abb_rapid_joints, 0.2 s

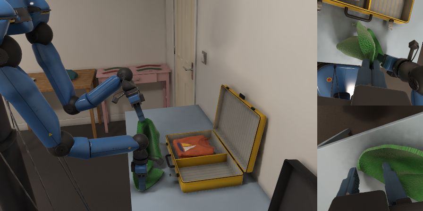R joints -16 11 70 0 -81 -156, 477 -98 35, -1 0 -100, 14 99 0, 42. L joints -14 9 116 11 -105 22, 505 64 288, 27 -27 -92, 1 -96 28, 5. Torso joints 809. Base. Camera 430 -1032 831, 13 91 -40, 99 -16 -4
T_ROB_R: MoveAbsJ [-16.4,11.2,69.9,0.2,-81.4,-155.6], vmax, fine, tool0;
T_ROB_R: g_MoveTo 41.7;
T_ROB_L: MoveAbsJ [-14.3,9.3,116.2,11.4,-105.4,21.8], vmax, fine, tool0;
T_ROB_L: g_MoveTo 4.6;
Set_torso [808.9];
Set_base [0.0,0.0,0.0];

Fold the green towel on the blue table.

T_ROB_R: MoveAbsJ [-16.3,11.2,69.7,0.2,-81.1,-155.7], vmax, fine, tool0;
T_ROB_L: MoveAbsJ [-14.2,9.2,116.2,11.5,-105.4,21.7], vmax, fine, tool0;
T_ROB_L: g_MoveTo 1.6;
Set_base [-0.1,-0.1,0.0];
